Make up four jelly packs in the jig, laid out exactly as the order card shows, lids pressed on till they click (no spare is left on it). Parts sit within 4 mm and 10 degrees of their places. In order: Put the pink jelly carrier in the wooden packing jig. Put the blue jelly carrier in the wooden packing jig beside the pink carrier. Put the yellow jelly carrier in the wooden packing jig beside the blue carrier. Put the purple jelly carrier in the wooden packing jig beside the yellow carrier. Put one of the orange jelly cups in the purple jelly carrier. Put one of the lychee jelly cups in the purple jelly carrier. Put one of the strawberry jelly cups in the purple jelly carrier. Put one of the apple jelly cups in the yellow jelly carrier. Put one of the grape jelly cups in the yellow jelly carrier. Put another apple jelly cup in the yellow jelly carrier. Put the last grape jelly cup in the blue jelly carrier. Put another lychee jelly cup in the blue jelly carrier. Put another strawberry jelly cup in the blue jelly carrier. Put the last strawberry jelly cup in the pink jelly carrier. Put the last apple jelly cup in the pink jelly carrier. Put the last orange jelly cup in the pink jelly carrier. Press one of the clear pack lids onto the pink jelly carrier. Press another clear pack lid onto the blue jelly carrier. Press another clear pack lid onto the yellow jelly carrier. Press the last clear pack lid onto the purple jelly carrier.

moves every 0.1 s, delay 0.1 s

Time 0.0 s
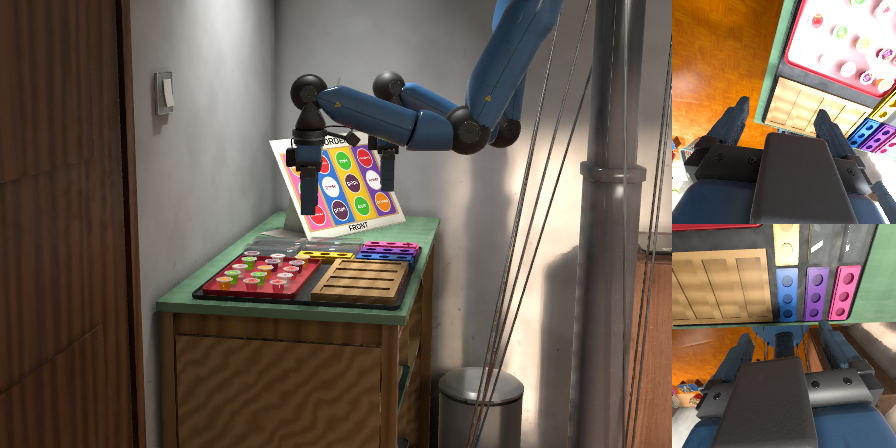C511 R527586781500600500503500600094e598553809 L483586704500600500503500600094e561545704

hold
B500503501
B500510503
B500520506
B500530508
B500538510
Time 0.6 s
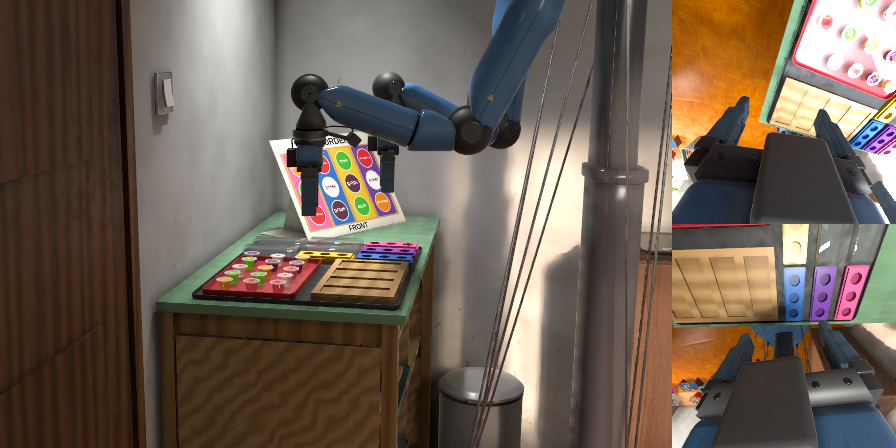C511 R526586775500600499501501600094e597553804 L484586698500600499501501600094e562545699

B500545513
B500550515
B501553515
B500553515
B500553515
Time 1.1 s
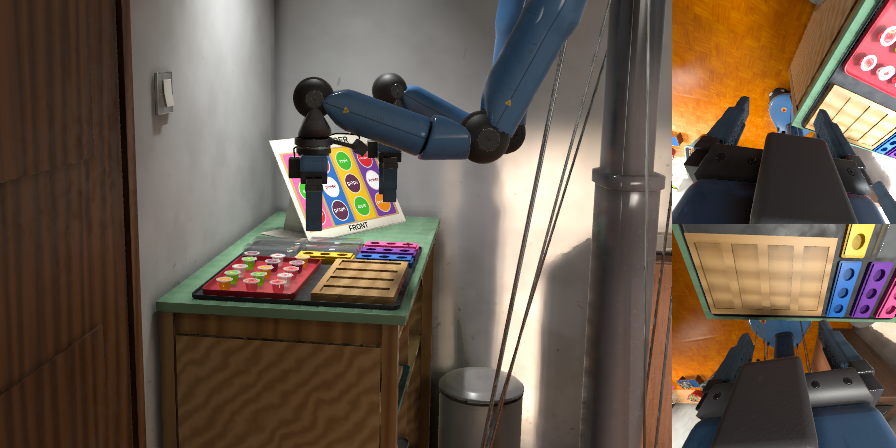C511 R525586741500600500496500600094e594553777 L487586662500600500496500600094e564545670

B500550514
B500546513
B500539512
B500532509
B500523506
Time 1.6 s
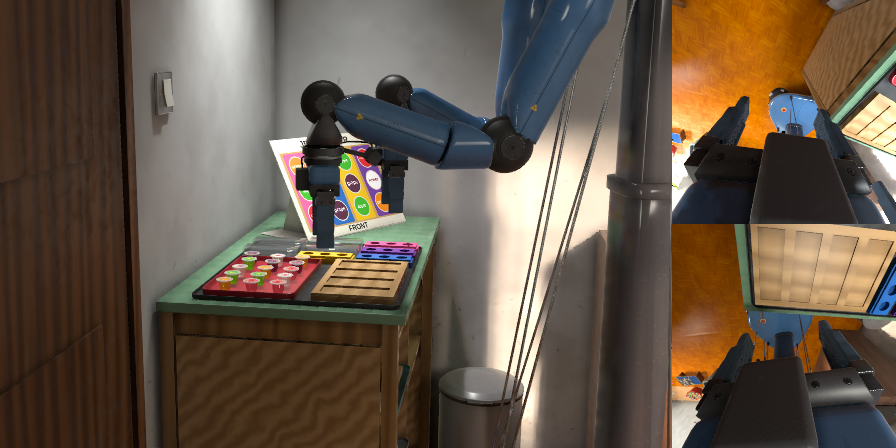C511 R526586711500600500491500600094e593553749 L491586629500600500491500600094e569545641

B500513504
R500500504
hold
hold
hold
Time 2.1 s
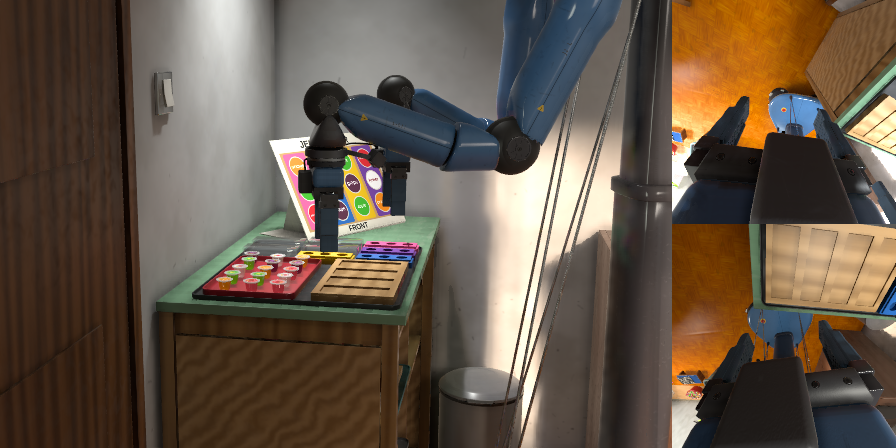C511 R526586706500600500490500600094e593553742 L492586624500600500490500600094e570545633

hold
hold
hold
hold
hold
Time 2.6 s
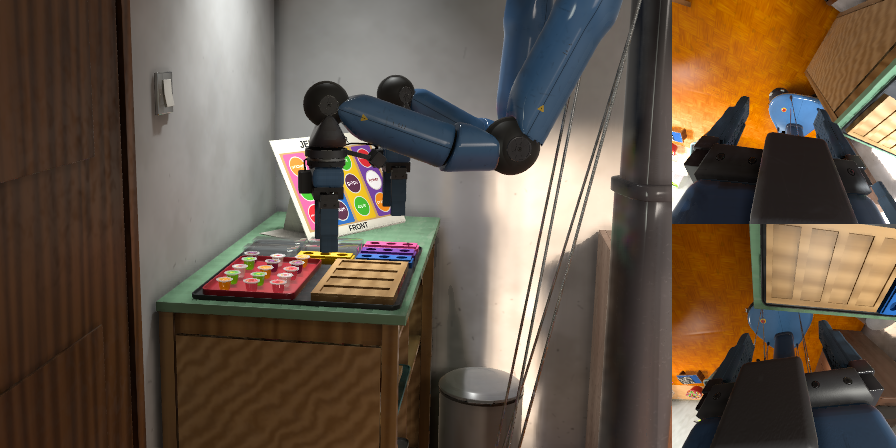C511 R526586705500600500490500600094e593553742 L492586624500600500490500600094e570545633

R494500511499501500461
R486500521499502501500
R480500530498502501500
R477500538498503501500
R477500545498504502500
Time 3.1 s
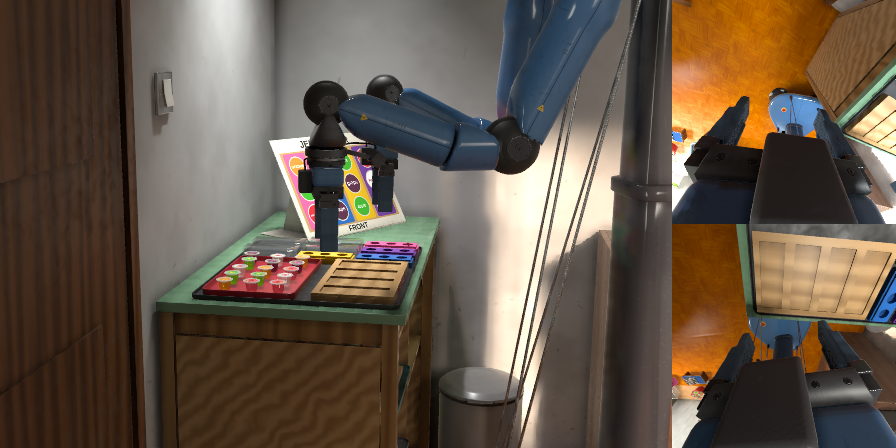C511 R519586716499600497493503600084e592553743 L492586624500600500490500600094e570545633

R479501548499504503500
R483501549499503503500
R486500550499503503500
R489499551500504504500
R493499551500504504500
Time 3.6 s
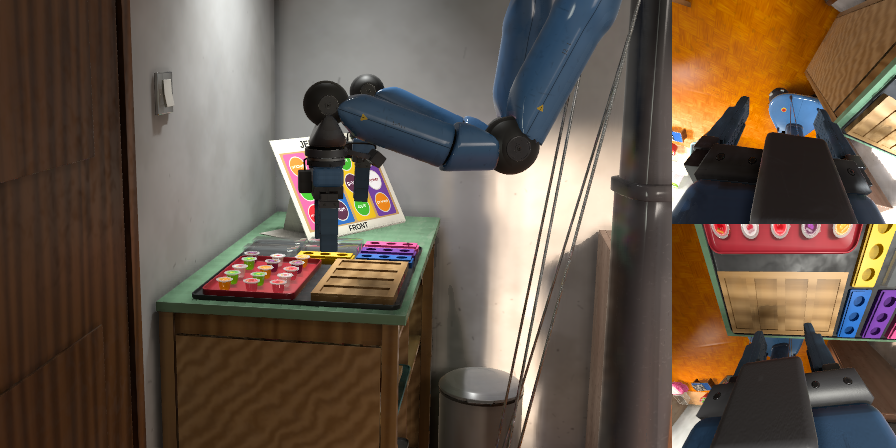C511 R509587743494600493500507600055e589553745 L492586624500600500490500600094e570545633

R496500551500503503500
R499500551501503503500
R503499552501504503500
R506499552501504503500
R509500552502504504500
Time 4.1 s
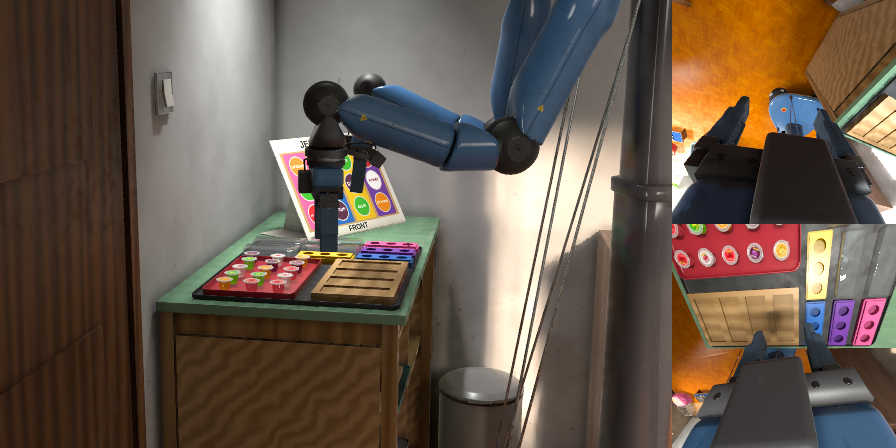C511 R509587772487599493506508600055e588553748 L492586624500600500490500600094e570545633

R512499551503504504500
R516499549503503503500
R518499548502503503500
R521499548503504503500
R524499547503504502500
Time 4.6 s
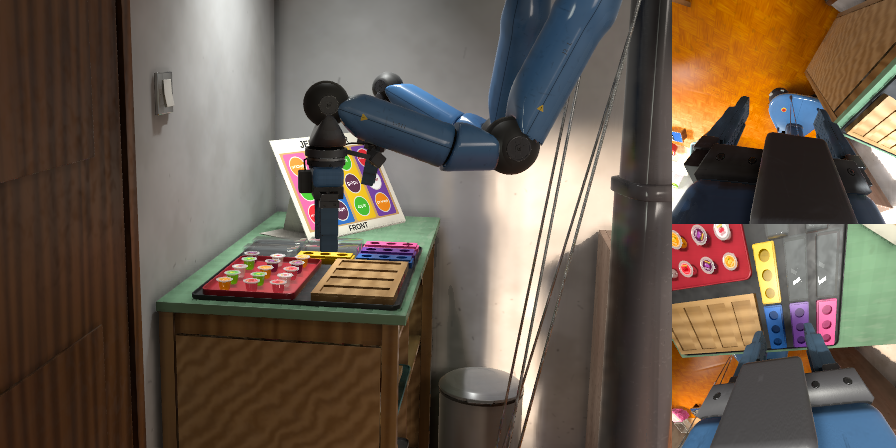C511 R517586800480598498512505599055e588553752 L492586624500600500490500600094e570545633

R527499542503503502500
R527499538503503502500
R521499528503503501500
R513499518
R506500508502501500500
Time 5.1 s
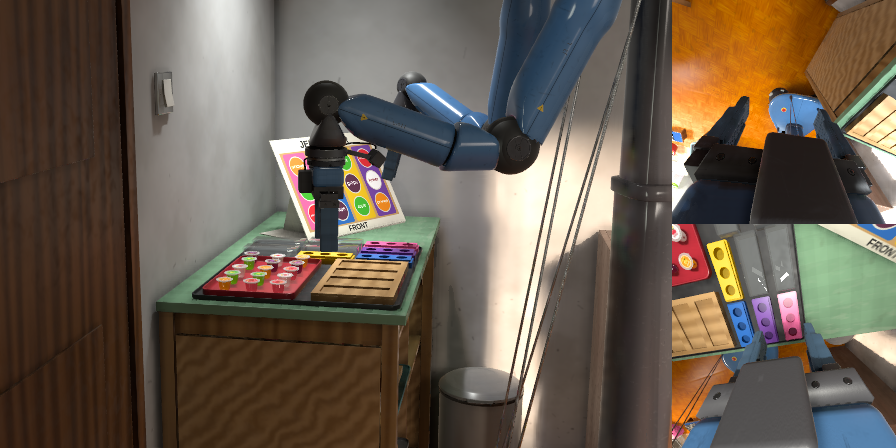C511 R530586819476597503518501598055e589552756 L492586624500600500490500600094e570545633

R501500502
R500500500500500500500
hold
hold
hold
R500503500e500504500 L500503500e500503500
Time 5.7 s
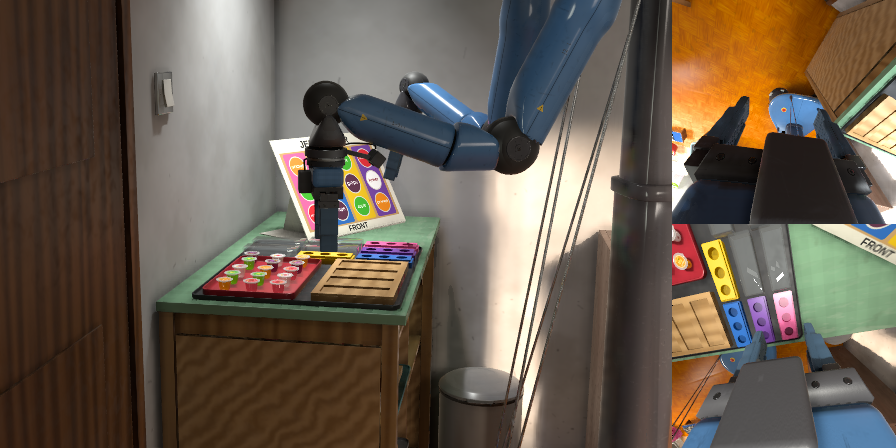C511 R531586821476597504518500598055e590552756 L492586624500600500490500600094e570545633

R500509500e500510500 L500509500e500510500
R500515499e500516500 L500516500e500516500
R500521500e500519499 L500521500e500519500
R500525500e501520498 L500525500e501520500
R500523500e501520499 L500523500e501520500
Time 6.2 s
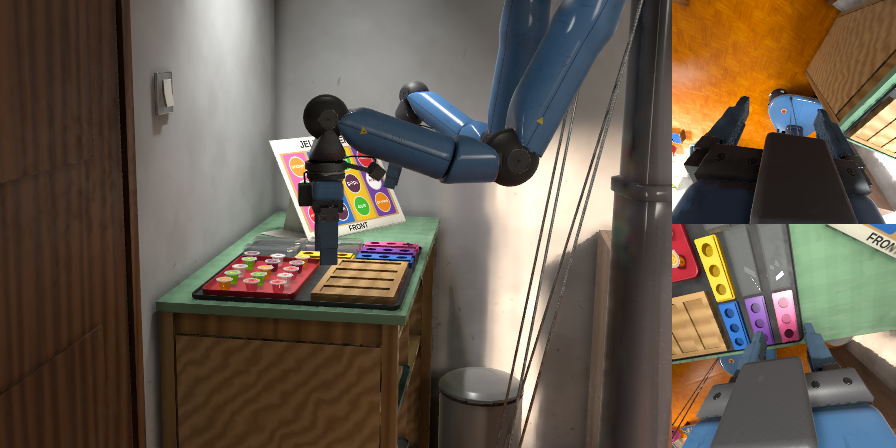C511 R531593821476597504518500598055e590559756 L492593624500600500490500600094e570551633

R500519500e500520500 L501520500e500520500
R500518500e500520500 L500518500e500520500
R500519500e500520500 L500519500e500520500
R500520500e500520500 L500519500e500520500
R500520500e500520500 L500520500e500520500
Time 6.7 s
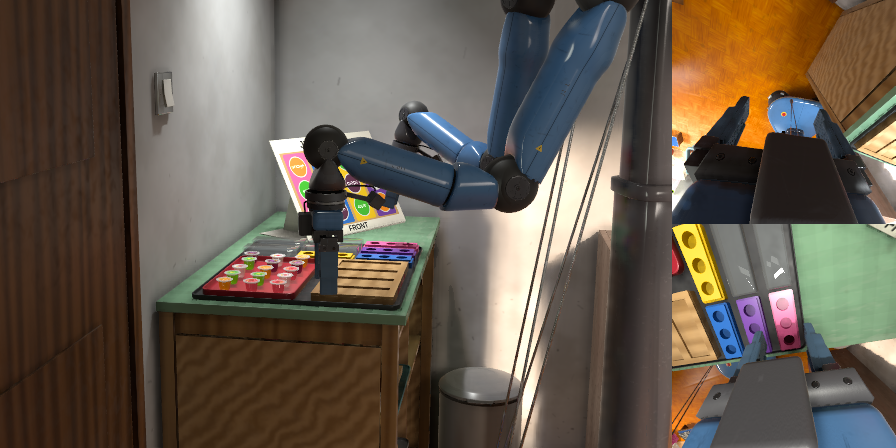C511 R531605821476597504518500598055e590570756 L492605624500600500490500600094e570562633

R501520500e500520500 L500520500e500520500
R501519500e500520500 L500519500e500520500
R500519500e500520500 L500519500e500520500
R500519500e500520500 L500519500e500520500
R500518500e500520500 L500519500e500520500
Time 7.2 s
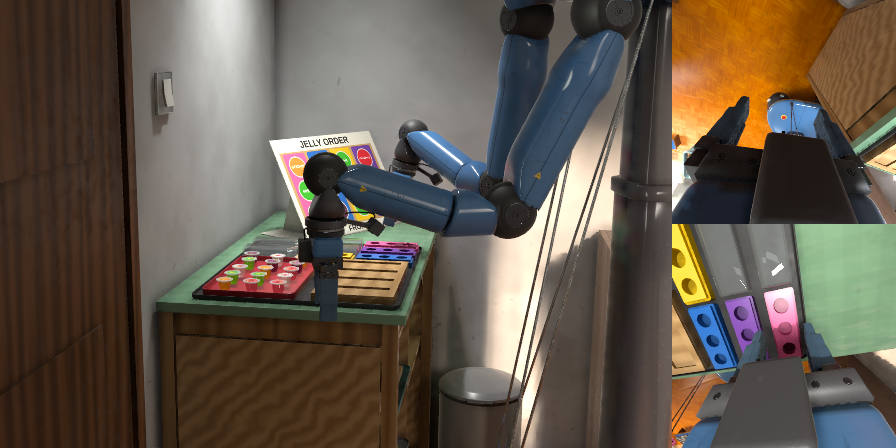C511 R531616821476597504518500598055e590581756 L492616624500600500490500600094e570574633

R500515500e499520501 L500515500e499520500
R500509500e499515501 L500509500e499515500
R500503500
hold
hold
